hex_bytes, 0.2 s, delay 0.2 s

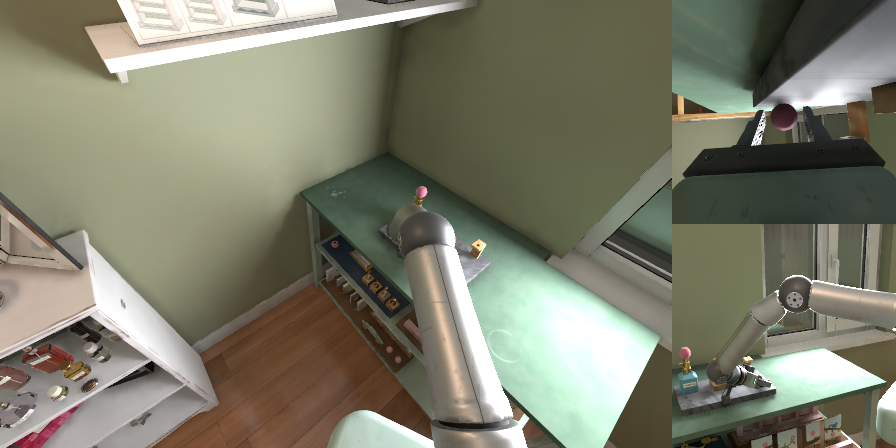R 366 749 499, 77 50 -40, 46 0 89, 54. Base. Camera 795, 0 72 69, 100 0 0

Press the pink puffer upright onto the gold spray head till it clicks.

7FE802804800800800FF8800800800
